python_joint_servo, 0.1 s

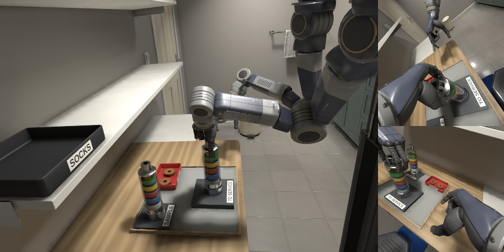R joints 61 0 -20 102 43 -93 -37, 378 -265 180, -8 42 -91, 98 20 0, 45, tips 15 6 125, 15 87 125, 6 44 74, -10 40 66, -21 39 59. L joints -62 36 63 89 5 -100 -80, 427 -25 209, 0 0 -100, -12 99 0, 52, tips 15 -13 124, 24 -80 125, 6 -80 125, -10 -43 56, -22 -42 51. Torso joints 755. Base. Camera 347 735 632, 18 -90 -40, -98 -15 -10
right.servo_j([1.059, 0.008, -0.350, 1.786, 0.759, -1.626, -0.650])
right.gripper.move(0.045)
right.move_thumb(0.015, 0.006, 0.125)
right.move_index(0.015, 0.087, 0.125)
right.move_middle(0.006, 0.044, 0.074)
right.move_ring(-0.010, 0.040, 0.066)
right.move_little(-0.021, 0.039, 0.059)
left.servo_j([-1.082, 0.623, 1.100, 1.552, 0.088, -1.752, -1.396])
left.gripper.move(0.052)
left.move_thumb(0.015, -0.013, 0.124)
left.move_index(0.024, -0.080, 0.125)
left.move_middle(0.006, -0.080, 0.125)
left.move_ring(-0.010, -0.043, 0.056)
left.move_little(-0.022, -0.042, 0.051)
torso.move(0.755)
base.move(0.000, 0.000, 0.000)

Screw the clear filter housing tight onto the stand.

right.servo_j([1.059, 0.007, -0.350, 1.788, 0.759, -1.628, -0.650])
right.gripper.move(0.044)
right.move_thumb(0.016, 0.005, 0.124)
left.servo_j([-0.949, 0.672, 1.000, 1.432, 0.103, -1.877, -1.604])
left.gripper.move(0.038)
left.move_thumb(0.015, -0.021, 0.124)
left.move_index(0.024, -0.076, 0.125)
left.move_middle(0.006, -0.076, 0.125)
left.move_ring(-0.010, -0.044, 0.056)
